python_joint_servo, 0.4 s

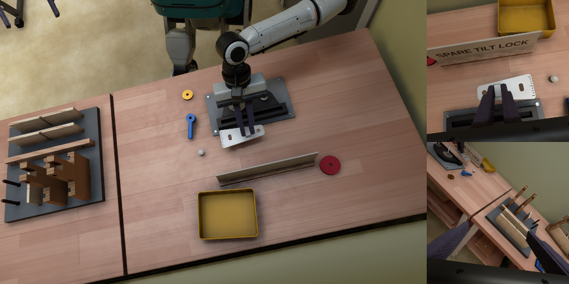R joints -11 53 73 128 -73 101 -41, 333 -396 236, 71 44 -54, 69 -60 42, 128. L joints 93 50 -88 105 -111 87 75, 553 272 68, 39 15 -91, 36 -93 0, 15. Torso joints 250. Base. Camera 867 347 867, -31 -19 -93, -17 97 -14
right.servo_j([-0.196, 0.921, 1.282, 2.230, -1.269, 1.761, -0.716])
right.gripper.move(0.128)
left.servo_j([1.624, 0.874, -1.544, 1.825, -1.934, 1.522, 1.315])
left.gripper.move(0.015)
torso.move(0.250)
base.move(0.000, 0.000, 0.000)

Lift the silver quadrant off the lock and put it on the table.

right.servo_j([-0.196, 0.922, 1.283, 2.229, -1.268, 1.761, -0.715])
left.servo_j([1.550, 0.830, -1.581, 1.729, -2.001, 1.425, 1.301])
left.gripper.move(0.026)
